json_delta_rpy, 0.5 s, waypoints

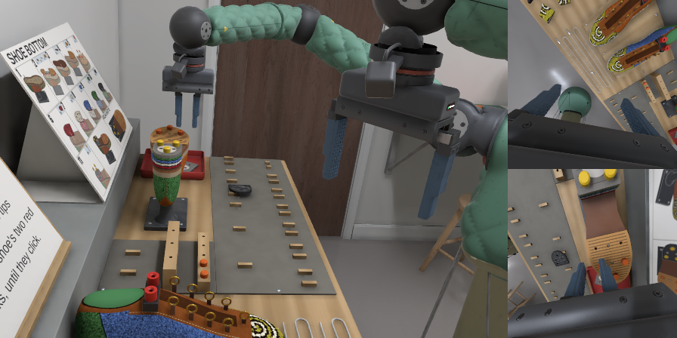R 557 -692 194, 0 0 -100, 75 -66 0, 25. L 769 -116 318, 0 0 -100, 0 -100 0, 110. Camera 1215 81 524, -70 -59 -40, -67 73 10

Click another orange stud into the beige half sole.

{"right": {"position": {"x": 68.5, "y": 167.5, "z": -43.3}}, "left": {"position": {"x": 0.4, "y": -0.3, "z": -0.3}, "rotation": {"roll": 0.0, "pitch": 0.0, "yaw": -0.1}}}
